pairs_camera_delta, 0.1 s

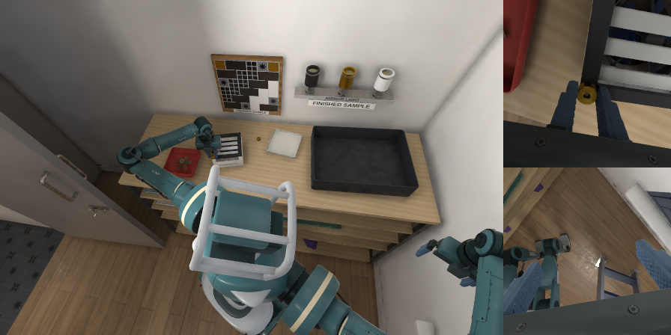R 537 281 695, 7 54 84, 74 53 -41, 110. L -189 -60 1195, 6 54 84, 100 -3 -5, 23. Base. Camera 1055, -7 -54 -84

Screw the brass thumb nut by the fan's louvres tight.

R: position x=+0 y=+0 z=+0 | L: position x=+1 y=+0 z=+1 rotation rx=+0.2 ry=+1.0 rz=+0.9 grip=-3 | base forward=+0 left=+0 turn_left=+0.0
